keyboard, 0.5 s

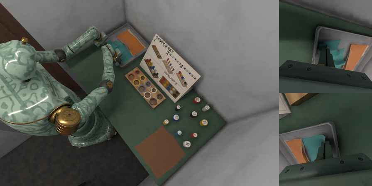R -170 1136 691, 28 94 20, -75 34 -56, 2. L -292 1135 846, 26 94 21, 75 -34 56, 2. Base. Camera 1164, -1 94 34, 100 1 0

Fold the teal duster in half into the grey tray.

R> d9 r18 w8 i1 l1 z3 L> d10 r19 w7 i1 l1 x2
